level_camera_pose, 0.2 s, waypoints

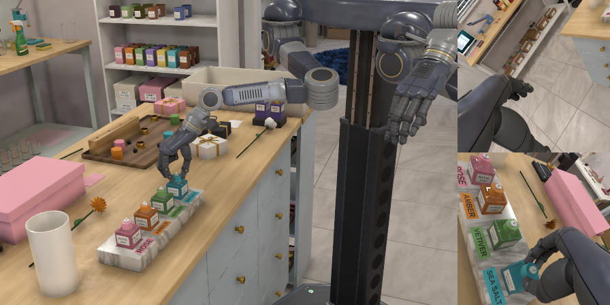R -168 635 1288, -1 100 -1, -95 -1 -32, 16, tips 14 30 124, 23 62 126, 5 62 125, -10 42 56, -22 41 52. L 350 387 971, 0 100 0, 75 0 66, 96, tips 15 12 123, 21 -106 124, 4 -106 125, -13 -107 122, -28 -104 102. Base. Camera 737, -1 40 91, 100 3 0
R458659572499600499405499468016t500500500i500500500m500500500r500500500l500500500 L588597493500600500575500566096t500500500i500500500m500500500r500500500l500500500 B500500500

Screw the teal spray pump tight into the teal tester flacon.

R458659572499600500400499497002t503519494i498490497m500491496r500500499l501500501
